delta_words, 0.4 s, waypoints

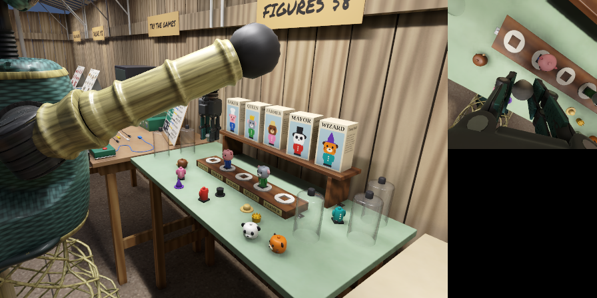R -50 325 1139, -1 100 0, 78 1 -62, 34. Base. Camera 505, 1 32 95, 100 -2 0

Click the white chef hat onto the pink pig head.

R right 69 down 12 away 10 tipaway 0 close 9 B500500500
